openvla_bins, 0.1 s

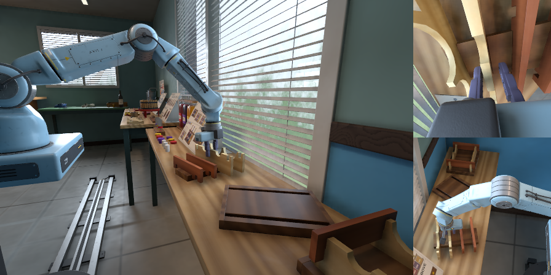R 32 59 836, 6 99 13, -81 13 -58, 28. Camera 1025, 0 -98 -21

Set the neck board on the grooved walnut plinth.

127 130 128 128 128 128 98
